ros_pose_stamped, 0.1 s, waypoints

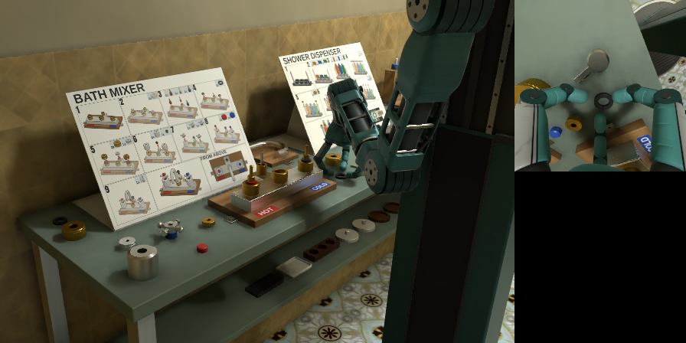R -163 -338 4, 0 0 -100, 89 45 0, 39, tips 0 -28 136, 24 14 136, -24 14 136. Base. Camera 889 374 526, -67 -64 -38, -70 72 1
pose: {position: {x: -0.1631, y: -0.3380, z: 0.0042}, orientation: {x: 0.524, y: 0.852, z: 0.000, w: 0.003}}
gripper: {position: 0.0392}
thumb: {thumb_x: 0.0000, thumb_y: -0.0281, thumb_z: 0.1360}
index: {index_x: 0.0242, index_y: 0.0140, index_z: 0.1362}
middle: {middle_x: -0.0239, middle_y: 0.0138, middle_z: 0.1361}
base: {forward: 0.0000, left: 0.0000, turn_left: 0.000}

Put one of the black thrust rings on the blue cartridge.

pose: {position: {x: -0.1628, y: -0.3375, z: 0.0002}, orientation: {x: 0.524, y: 0.852, z: 0.001, w: -0.002}}
gripper: {position: 0.0325}
thumb: {thumb_x: 0.0000, thumb_y: -0.0211, thumb_z: 0.1360}
index: {index_x: 0.0202, index_y: 0.0120, index_z: 0.1362}
middle: {middle_x: -0.0199, middle_y: 0.0118, middle_z: 0.1361}
base: {forward: -0.0002, left: 0.0000, turn_left: 0.000}
